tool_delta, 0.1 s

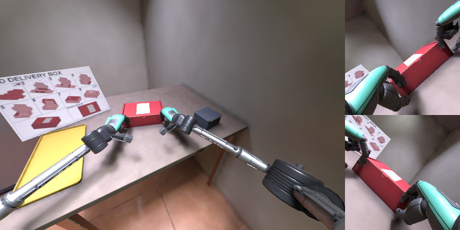R -44 404 519, -30 82 48, -44 -57 70, 7, tips 15 31 124, 15 63 126, 6 44 74, -10 40 66, -21 39 60. L -234 408 463, 1 82 57, -2 57 -82, 26, tips 15 -26 125, 23 -67 126, 6 -68 125, -10 -40 66, -21 -39 60. Base. Head -10 26. Camera 1272, 2 58 82, 100 -3 0

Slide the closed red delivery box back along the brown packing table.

R489526517501501500501t500500500i499501500m500499500r500501500l500500500 L493475517498500499500t500500500i500500500m501500500r500500500l501500500 B500500500 E501501
